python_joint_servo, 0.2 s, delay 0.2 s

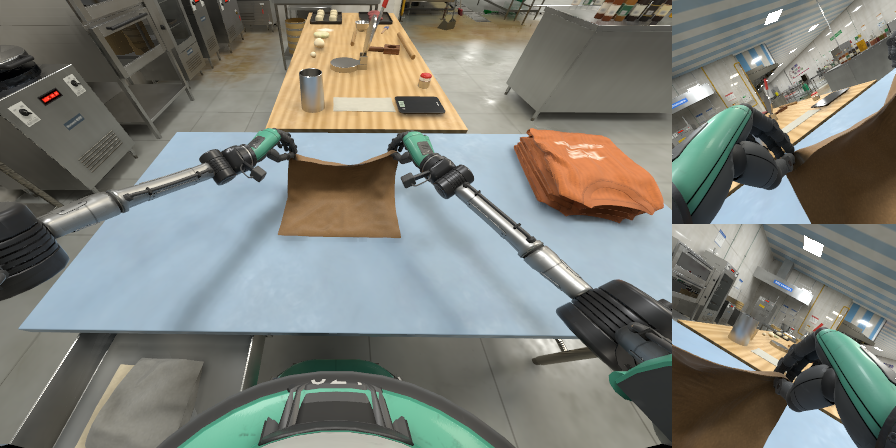R joints 38 37 -40 81 18 -7 36, 686 -170 933, 65 33 -68, 68 15 72, 0, tips 16 44 122, 21 56 125, 4 55 124, -12 52 122, -28 54 110. L joints 69 43 -85 72 33 9 49, 686 132 930, 49 -46 -74, -66 35 -66, 0, tips 16 -43 121, 21 -56 124, 4 -56 124, -12 -54 122, -28 -56 110. Torso joints 287. Base. Head 0 48. Camera 113 0 1334, 61 0 -80, 0 -100 0
right.servo_j([0.655, 0.637, -0.691, 1.412, 0.318, -0.121, 0.636])
right.gripper.move(0.000)
right.move_thumb(0.016, 0.044, 0.122)
right.move_index(0.021, 0.056, 0.125)
right.move_middle(0.004, 0.055, 0.124)
right.move_ring(-0.012, 0.052, 0.122)
right.move_little(-0.028, 0.054, 0.110)
left.servo_j([1.205, 0.754, -1.480, 1.250, 0.576, 0.158, 0.860])
left.gripper.move(0.000)
left.move_thumb(0.016, -0.043, 0.121)
left.move_index(0.021, -0.056, 0.124)
left.move_middle(0.004, -0.056, 0.124)
left.move_ring(-0.012, -0.054, 0.122)
left.move_little(-0.028, -0.056, 0.110)
torso.move(0.287)
base.move(0.000, 0.000, 0.000)
head.move(0.000, 0.838)

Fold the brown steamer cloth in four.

right.servo_j([0.569, 0.649, -0.627, 1.500, 0.288, -0.150, 0.632])
right.move_thumb(0.017, 0.053, 0.118)
right.move_index(0.020, 0.048, 0.122)
right.move_middle(0.004, 0.054, 0.123)
left.servo_j([1.119, 0.809, -1.385, 1.351, 0.578, 0.120, 0.799])
left.move_thumb(0.016, -0.050, 0.118)
left.move_index(0.021, -0.051, 0.122)
left.move_middle(0.004, -0.055, 0.123)
